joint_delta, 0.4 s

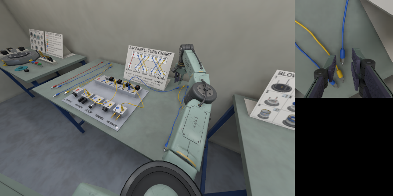R joints 20 95 -79 38 82 -96 63, 943 -14 900, 9 -1 -100, 70 71 6, 27. Torso joints 621. Base. Camera 234 25 1354, 69 21 -69, 30 -95 0

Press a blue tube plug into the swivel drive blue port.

R500467498497482524490500 B500500500
